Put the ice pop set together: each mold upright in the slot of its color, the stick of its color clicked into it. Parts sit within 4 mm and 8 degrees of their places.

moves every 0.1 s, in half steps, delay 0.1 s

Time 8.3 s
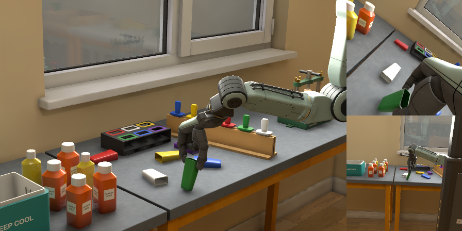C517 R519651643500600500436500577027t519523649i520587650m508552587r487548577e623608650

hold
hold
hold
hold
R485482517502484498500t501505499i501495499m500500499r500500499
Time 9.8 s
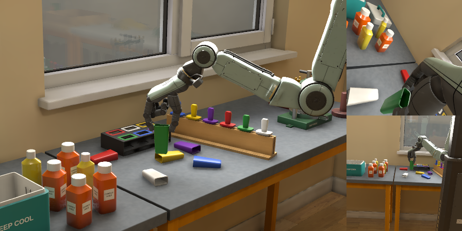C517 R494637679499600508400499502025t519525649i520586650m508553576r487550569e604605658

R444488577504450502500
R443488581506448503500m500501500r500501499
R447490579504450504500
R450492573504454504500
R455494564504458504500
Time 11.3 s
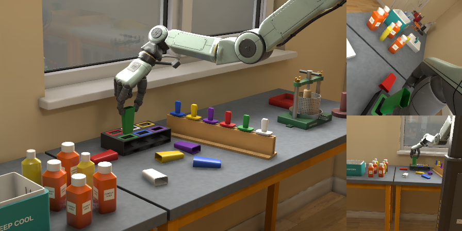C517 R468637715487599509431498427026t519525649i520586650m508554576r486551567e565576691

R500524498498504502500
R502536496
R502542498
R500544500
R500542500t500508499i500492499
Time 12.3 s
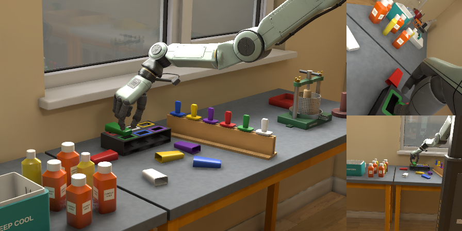C517 R468651715486599509430496429013t519533648i521578650m508552588r487548579e565575691

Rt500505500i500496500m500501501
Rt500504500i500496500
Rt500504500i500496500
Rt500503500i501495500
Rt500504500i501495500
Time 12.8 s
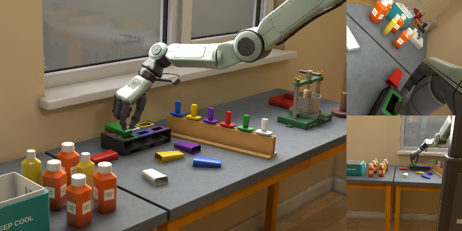C517 R468651715486599509430496429004t520539648i521572650m508553589r487548580e565575691

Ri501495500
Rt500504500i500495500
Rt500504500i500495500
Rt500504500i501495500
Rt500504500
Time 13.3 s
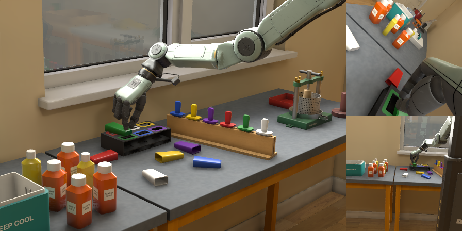C517 R468651715486599509430496429000t520545649i522564650m508553589r487548580e565575691

R494492504506498505500t499497500i499507500
R487476513517496517500t500492500i498514501
R478470522526496524500t500489500i498514500
R470478529528494526500t500488500i498512499
R467490533526494526500t500488500i499510499
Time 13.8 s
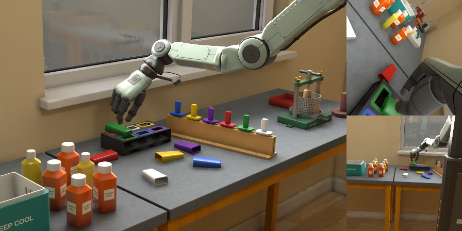C517 R462646720471592525433499426011t520535649i521578650m508553589r487548580e569581688

R465500537526494526500t500489500i499511500
R465506537526494526500t500489500i499511500
R467514533526492526500t500489500i500511500
R476514524520494520500t500491500i500508500
R491508511509498511500t500494500i500505500
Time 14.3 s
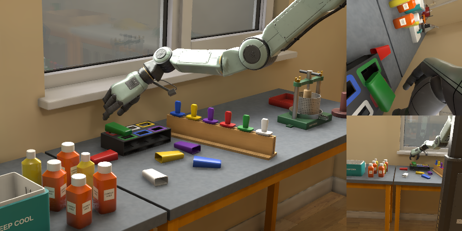C517 R453647730450576542438502422036t519518649i520595650m508553589r487548580e569580689

hold
hold
hold
R500524500t500506500i500496500
R500548500502500498500t500507500i500495500
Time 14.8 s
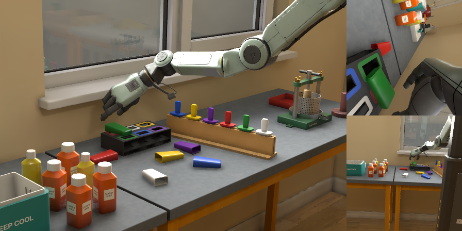C517 R453649730448574542438502422038t519517649i520596650m508553589r487548580e568580689

R500548502i500495500
R500536500t500504500i500495500
R502520500t500503500i500495500
Rt500503500i500495500
Rt500503500i500495500
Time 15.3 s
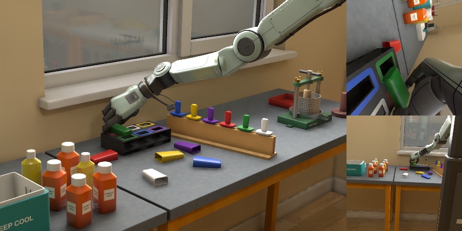C517 R453658731449574543438503422028t519524649i520588650m508553589r487548580e564575691

Rt500501500i500498500
R500496498498500498500m500500499r500500499
R505478494491500489500m500500498r500500498
R511458489482500477500
R519452486478502472500
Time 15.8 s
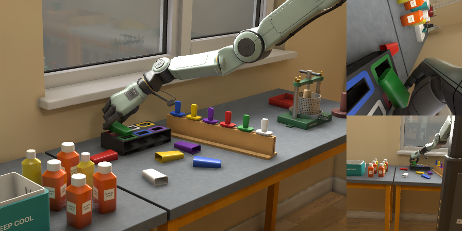C517 R454653729456581538438503421027t519524649i520588650m508553588r487548578e564575691

R525452484477502468500
R527456482477502468500m500500499
R527456482475502468500
R528458480475502468500
R528460480475500468500
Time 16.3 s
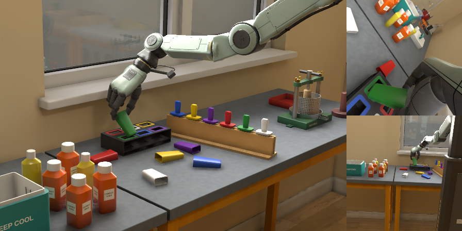C517 R463642723482597518438503422027t519524649i520588650m508553587r487548578e560568695

R532466475475500468500
R530470477477502470500
R521484486486502481500
R508492495
R502500498498500498500
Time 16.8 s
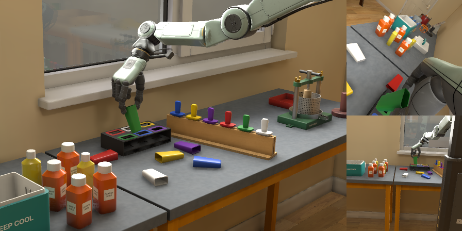C517 R469636718502600503438503422027t519524649i520588650m508553587r487548578e555560698

hold
hold
R500496500503502506500t500502499i500498499
R502492498505504512500t501506499i501494499m500500498r500501497
R504490496507504513500t501507499i501493499m500500496r500500496
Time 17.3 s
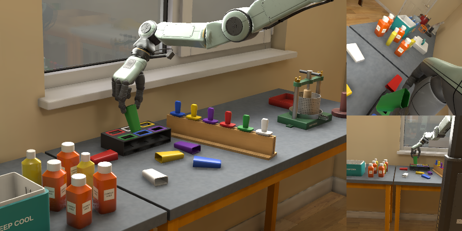C517 R469635717498600504436502423027t519524648i520587650m508553586r487549577e558565696

R504490496507504511500t501508499i501493499
R502492496507504513500i500493499m500500496r500500497
R497498490510506519500m500500496r500501497
R497502486514508525500r500501497
R501514486514508525500i501492499m500500497r500501497
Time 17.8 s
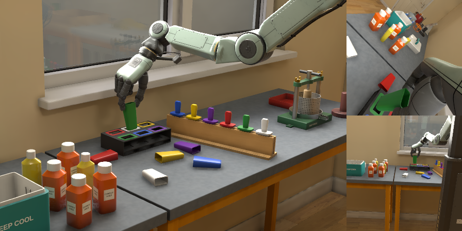C517 R468634716482597515432498427026t520525648i519587650m508553580r487549571e569581688

R503524490512508519500m500500497r500501497
R502520496507504511500
Rt500508499m500501498r500501498
R498502502
hold
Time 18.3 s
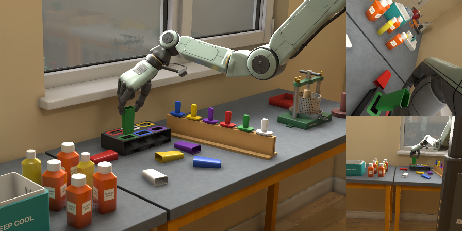C517 R468637715473594521430496429026t519525648i519586650m508554576r487551568e575587684

R500500500
R502514500502502502500
R502528500504502506500
R500540498
R500546500
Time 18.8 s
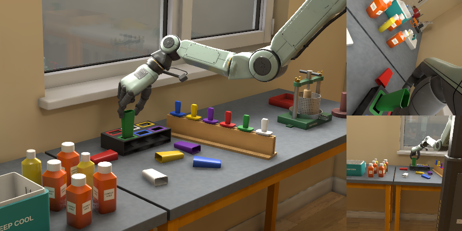C517 R468642715471593523429495429026t519525648i519586650m508554576r487551567e576588683

R500546500
R500540500
R502524500
hold
hold
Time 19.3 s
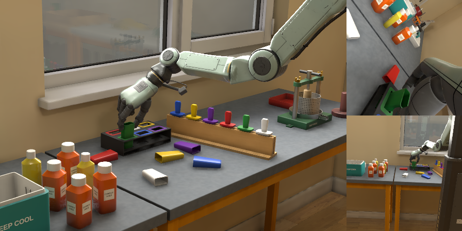C517 R468651715471593523429495429026t519525648i519586650m508554576r487551567e576588683

hold
R500502500t500506499i501494499r500501500
R498506500t500502500i500498500
R500506500t500499500i500501500r500499500
R500504498r500499500
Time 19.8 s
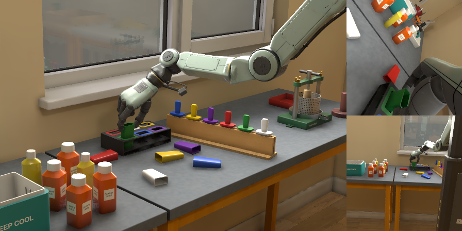C517 R468652715471593523430495429028t519524649i519587650m508554576r487551567e576588683

R500504500t500499500i500501500
Rt500499500i500501500
R500498500t500497500i500503500
R500492500t500494500i500506500m500499503r500499503
R500482500t500493500i500508500m500499508r500499506
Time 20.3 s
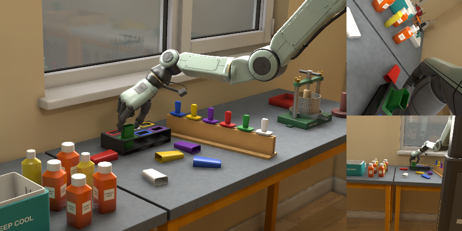C517 R468652715471593523430495429033t519520649i519591650m508554577r487550568e576588683

R500470500m500498509r500499508
R502452500i500503500m500499508r500499507
R502436500m500500506r500499506
R500424500
R498422500
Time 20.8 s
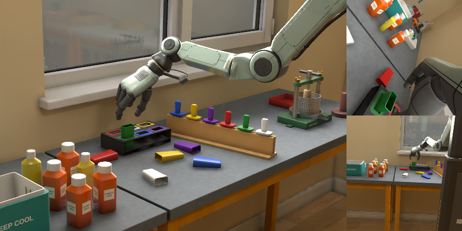C517 R468637715471593523429495429040t519515649i519597650m508552589r487548579e577588683

R498432500r500500501
R500448500
R500472500
hold
hold
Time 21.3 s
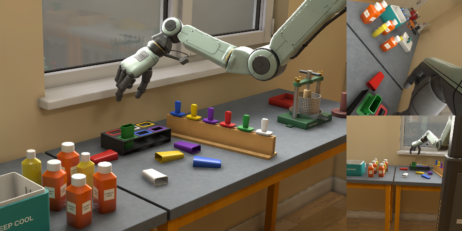C517 R468625715471593523430495429040t519515649i519597650m508552589r487548580e575587683

hold
B500500501
B501500505
B502500511
B503500517
B504500522
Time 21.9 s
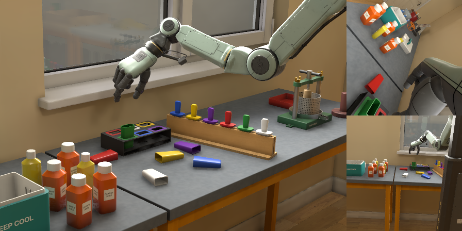C517 R465625710470593522432495427040t519515649i519597650m508552589r487548580e573587682

R500500498 B506500527
B507500532
R498500498 B507500536
B508500541
B509500545
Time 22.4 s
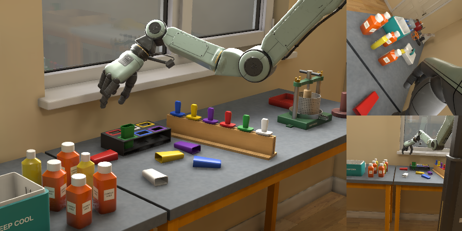C517 R454625689468593518442495419040t519515649i519597650m508552589r487548580e565587675

B510500549
R500500500 B511501553
B511501557
R500500498 B512501559
B512501561
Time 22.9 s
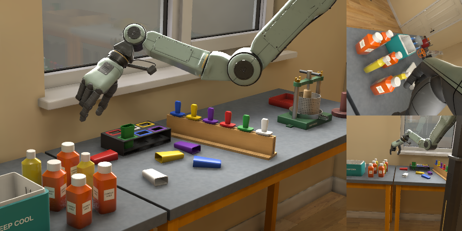C517 R443625652465593511460495408040t519515649i519597650m508552589r487548580e555587662

B513501563
B513501565
R500500500500498500500 B514501567
B514501567
B513501568
